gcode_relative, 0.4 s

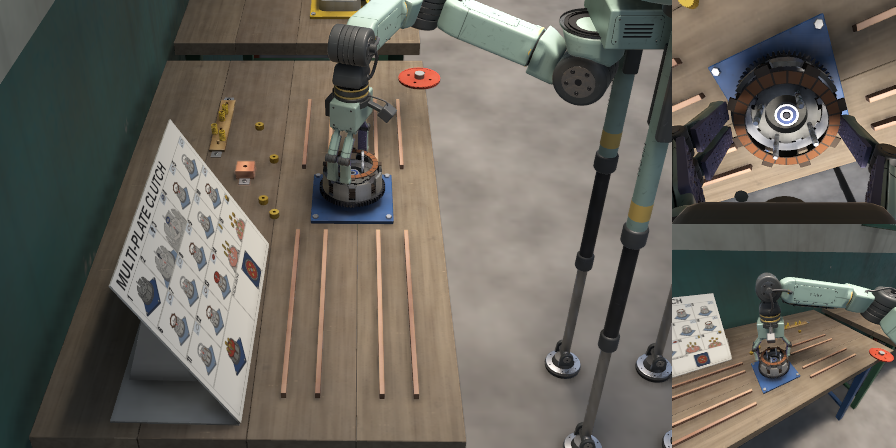R 698 201 91, 0 0 -100, -39 -92 0, 102. Base. Camera 689 1672 1052, 2 -80 -60, -100 -2 -1

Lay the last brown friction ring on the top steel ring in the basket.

G91 G1 X0.0 Y0.1 Z-8.0 A0.0 B0.0 C0.5 S117.5
